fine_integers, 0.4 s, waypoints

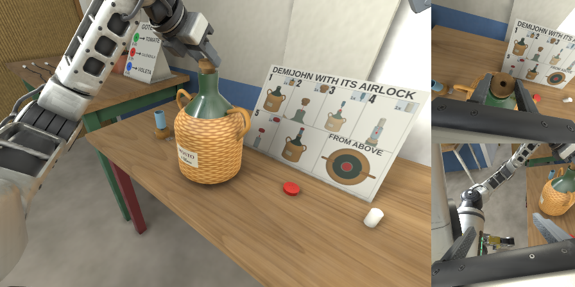R 219 8 443, -7 79 -61, 100 9 0, 110. L 543 314 328, 74 -12 -66, -17 -99 0, 44. Base. Camera 116 44 430, 71 41 -56, 50 -87 0
21871,758,44251,-15910,-17377,-7792,11000,54339,31420,32844,27925,-2357,12671,4438,0,0,0

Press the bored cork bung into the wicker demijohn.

21878,767,44273,-15911,-17378,-7791,11000,54333,31430,33198,27986,-2369,12567,5564,-22,2,-1
